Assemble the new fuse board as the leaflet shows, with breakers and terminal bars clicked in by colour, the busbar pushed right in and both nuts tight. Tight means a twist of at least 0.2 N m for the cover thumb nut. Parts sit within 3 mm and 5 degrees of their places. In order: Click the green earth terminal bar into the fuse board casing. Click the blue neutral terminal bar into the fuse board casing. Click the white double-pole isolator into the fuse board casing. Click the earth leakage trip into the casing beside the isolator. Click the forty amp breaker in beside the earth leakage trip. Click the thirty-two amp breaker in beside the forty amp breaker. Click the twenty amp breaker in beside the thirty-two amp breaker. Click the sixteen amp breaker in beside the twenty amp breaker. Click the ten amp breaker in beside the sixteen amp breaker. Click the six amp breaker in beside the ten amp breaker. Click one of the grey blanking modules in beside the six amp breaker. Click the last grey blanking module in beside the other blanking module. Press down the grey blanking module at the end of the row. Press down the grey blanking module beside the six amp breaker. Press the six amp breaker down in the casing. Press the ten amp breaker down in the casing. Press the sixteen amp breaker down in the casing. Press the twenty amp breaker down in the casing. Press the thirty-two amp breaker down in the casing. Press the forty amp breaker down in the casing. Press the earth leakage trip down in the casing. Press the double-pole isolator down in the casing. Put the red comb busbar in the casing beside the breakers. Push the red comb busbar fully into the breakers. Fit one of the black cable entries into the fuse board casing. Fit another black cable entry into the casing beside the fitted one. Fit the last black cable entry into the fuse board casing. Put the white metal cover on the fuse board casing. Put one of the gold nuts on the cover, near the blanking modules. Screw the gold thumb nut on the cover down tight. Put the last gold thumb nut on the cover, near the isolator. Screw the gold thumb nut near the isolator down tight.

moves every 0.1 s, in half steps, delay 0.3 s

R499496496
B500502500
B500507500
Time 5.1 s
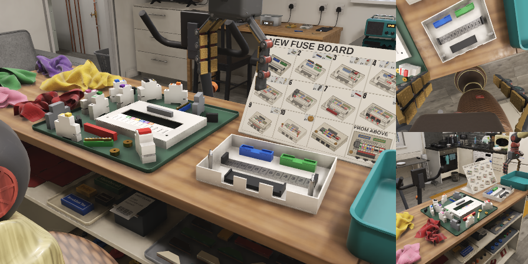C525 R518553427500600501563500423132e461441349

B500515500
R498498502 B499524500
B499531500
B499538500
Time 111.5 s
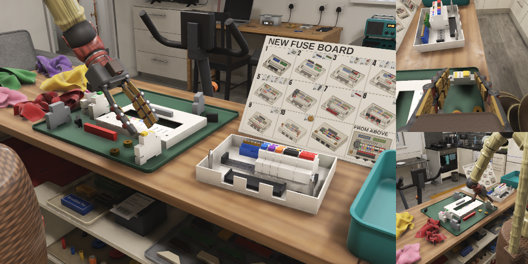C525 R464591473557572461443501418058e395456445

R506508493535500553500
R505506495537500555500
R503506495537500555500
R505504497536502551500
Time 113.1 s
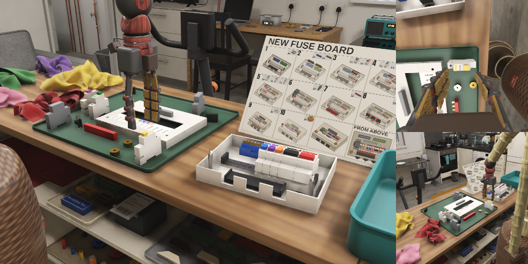C525 R466590471500600500443500418061e405447429

R500522498
R502544498
R500552498500502502500
R502538500502502500469
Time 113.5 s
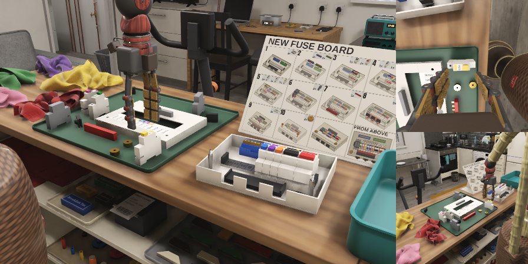C525 R467591471501600500443500418061e406448429

R498520498
hold
hold
hold
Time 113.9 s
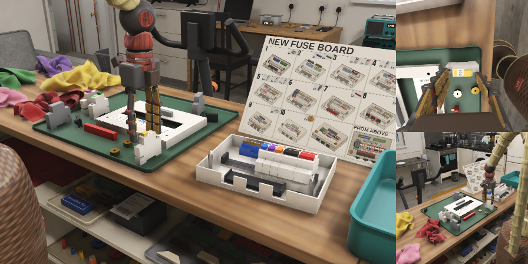C525 R467600472499600500442500418061e411451433

hold
hold
hold
hold
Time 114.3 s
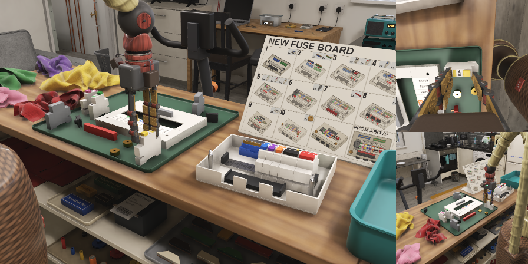C525 R467600471500600500442500418045e411451432

hold
R500494498
R503468497
R511436494
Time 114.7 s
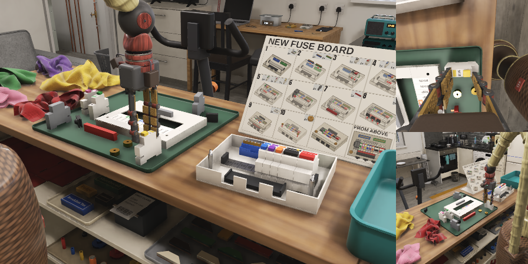C525 R467600471500600500442500418044e411451432

R538410488500498500500
R566406480500496500500
R598426473500496500500
R618454469498494500500
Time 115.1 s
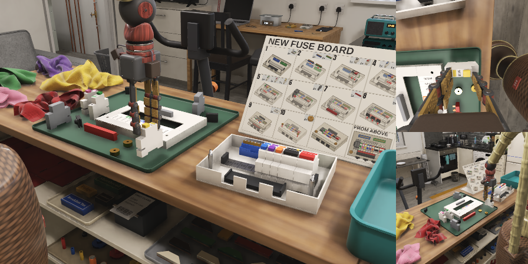C525 R470590471500600501443501418044e407448429

R627478465498494500500
R629484463498494498500
R627486463500494498500
R625486462500494498500
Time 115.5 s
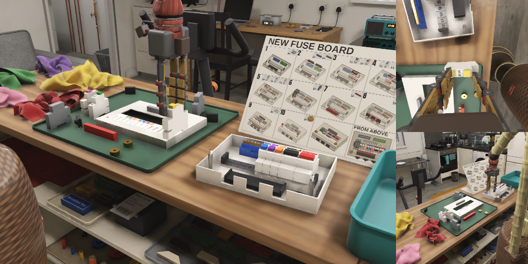C525 R492579465499600500446500416044e416449427

R625498464500494498500
R618516465499494496500
R594548474499496496500
R564574481501496496500
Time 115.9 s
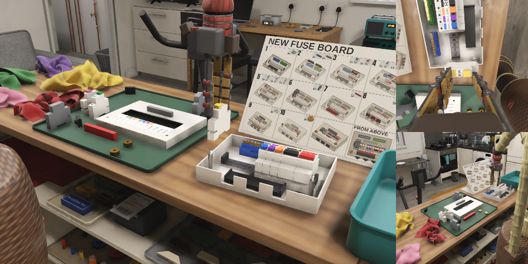C525 R518577458499600501450500414044e432457427

R528572492
R507548497
R496520501
hold
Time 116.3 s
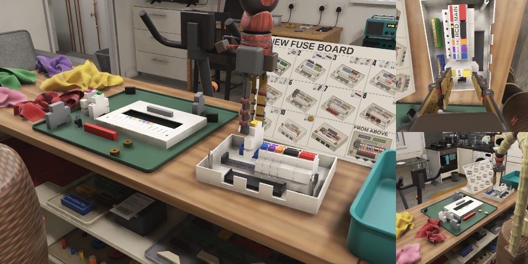C525 R533590454499600501452501412044e446467428

hold
hold
hold
hold
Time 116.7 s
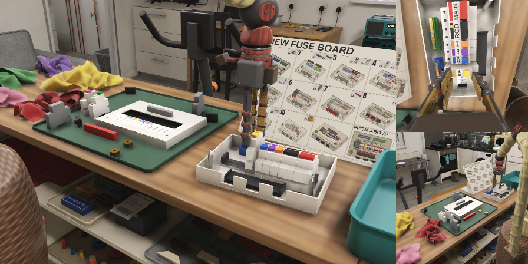C525 R533593454501600501452501412044e446468428

hold
R493494503
R493494503
R493494503
hold
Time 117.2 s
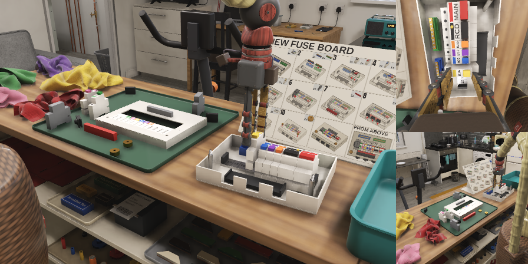C525 R533593454501600501452501412044e446468428

hold
hold
R504506499
R509516496498500502500
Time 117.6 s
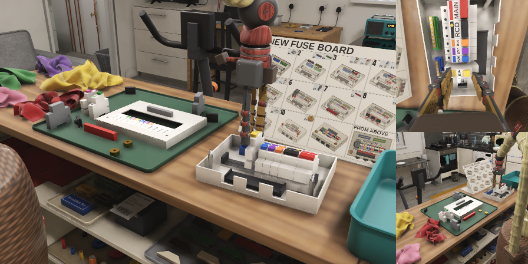C525 R532593454501600501452501412044e446468428

R507522495
R502518498
R498512500
R496506499500500498500
R496508499
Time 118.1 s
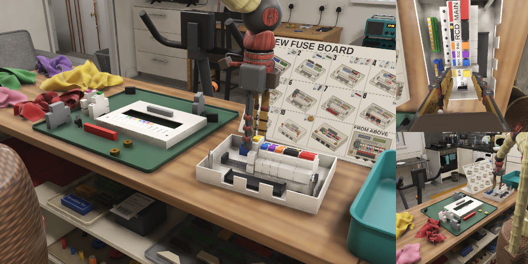C525 R534597454499600500452500412044e449471429

R496512499
R496516499
R498520500
R498522500
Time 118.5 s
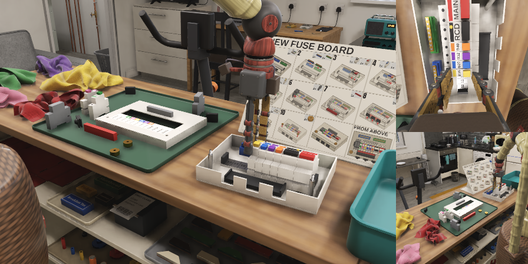C525 R534599454500600500452500412044e450472429

R496518499
R496512499
R496504499
hold
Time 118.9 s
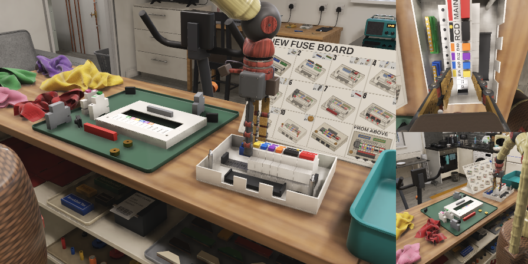C525 R534599454501600500452500412044e450473429

R496502499
hold
hold
R496496499
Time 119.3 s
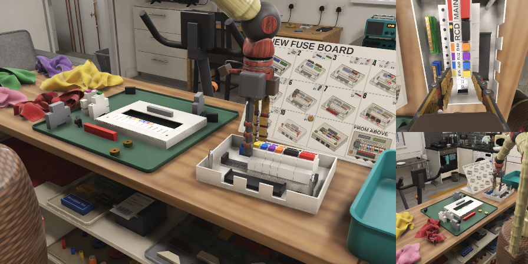C525 R534599454501600500452500412044e450472429

R496490499
hold
hold
R496496501
R498500502500500500512
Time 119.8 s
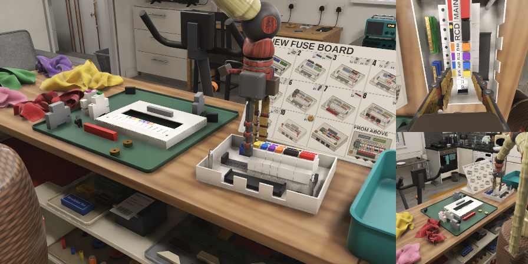C525 R534599454500600500452500412044e449472429

R498502502
hold
hold
hold
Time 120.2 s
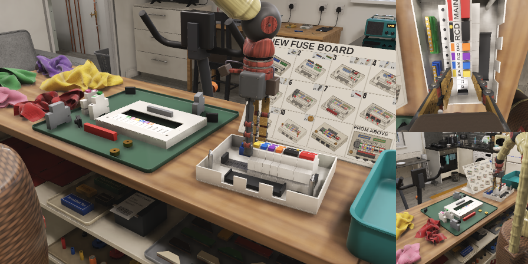C525 R534599454501600500452500412044e450472429

hold
R496496499
hold
R494494501
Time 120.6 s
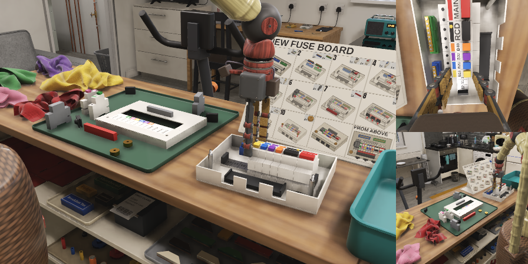C525 R535600454500600500452500412055e450472429

R486492509
R481488522500500498468
R498486545
R521488562
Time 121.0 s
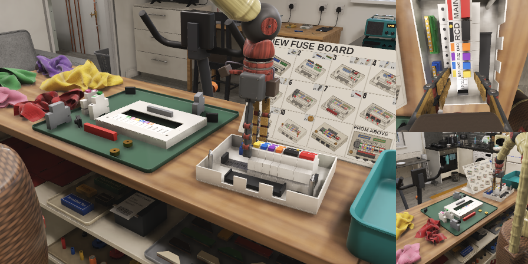C525 R534600454500600500452500412056e449472429

R538496570
R535506563
R522512540
R505516515
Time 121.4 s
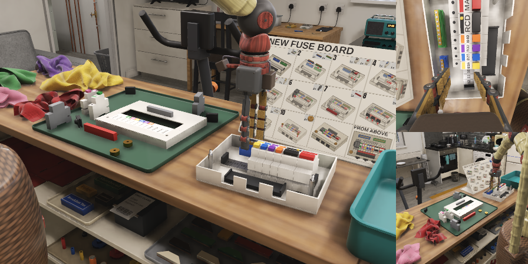C525 R535598464501600500452501412051e451475435

R498516502
R496516499
R498518500
R498518500
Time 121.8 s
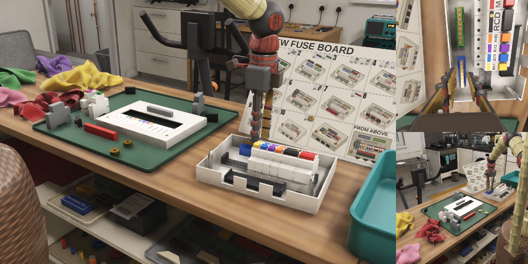C525 R540601471501600500452500412024e454479438

R498514500
R496510499
R496504499
hold
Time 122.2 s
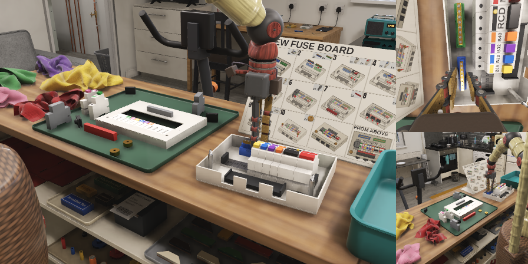C525 R540605471501600500452501412024e455481438

hold
R498496502500500500483
hold
hold
hold
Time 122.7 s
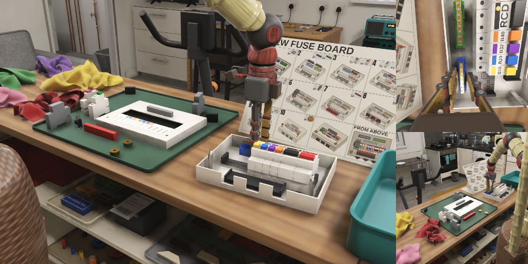C525 R540607471501600500452501412024e456482438

hold
hold
hold
hold
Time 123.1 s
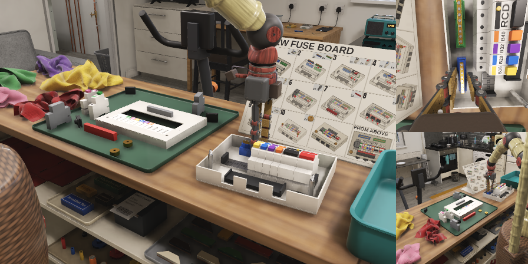C525 R540607471501600500452501412020e456482438

hold
hold
R498498500
R498504500
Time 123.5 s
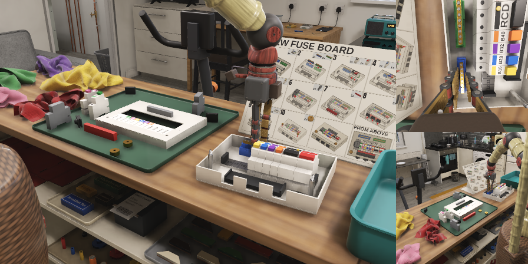C525 R540607471501600500452501412013e456482438

R498512500
R498518500
R498522500
R498524500
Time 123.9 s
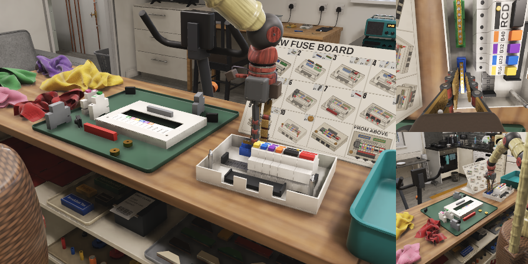C525 R540607471501600500452501412013e456482438

R498518500
R498508500
R498504500
hold
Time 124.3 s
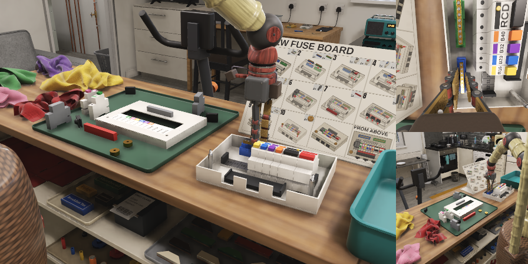C525 R540607471501600500452501412013e457483439

hold
R498498500
R498492500
hold
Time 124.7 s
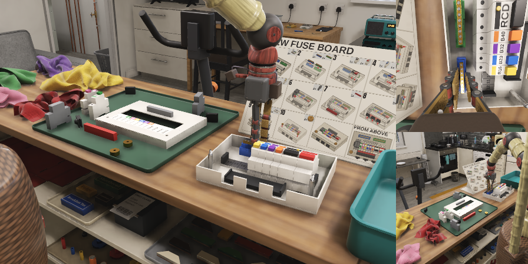C525 R540607471501600500452501412013e456482438

hold
R498496500
R498502500500500500511
hold
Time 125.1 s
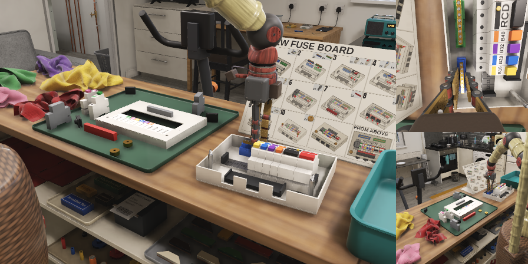C525 R540607471501600500452501412013e456482438

hold
hold
hold
hold
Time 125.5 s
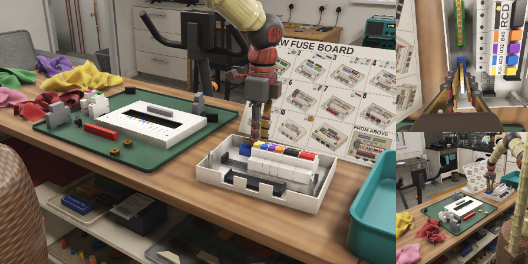C525 R540607471501600500452501412013e456482438

hold
R496496501
R495490503
R490462506
